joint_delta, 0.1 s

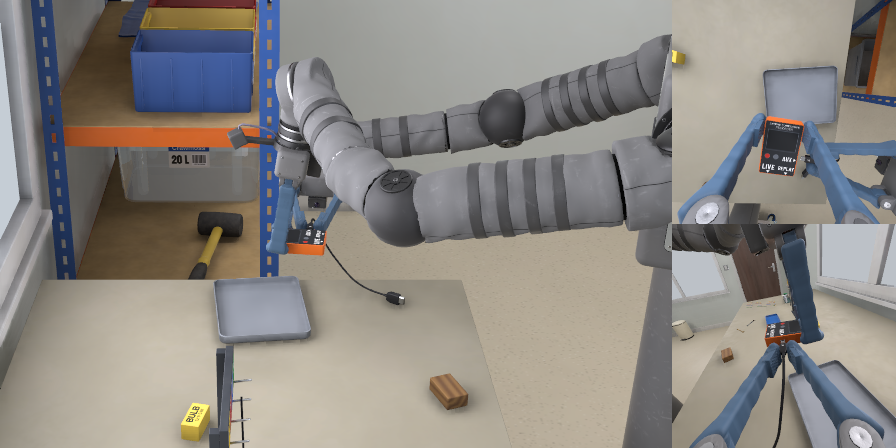R joints 58 14 -53 35 -83 106 -134, 620 -13 160, -23 96 -18, 97 23 1, 9. L joints 75 13 -70 71 103 -120 107, 647 55 174, 14 4 -99, 23 -97 0, 54. Camera 99 1552 984, 26 -86 -44, -95 -30 3

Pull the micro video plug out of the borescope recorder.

R497500502506501494506491 L500500500500501499501488
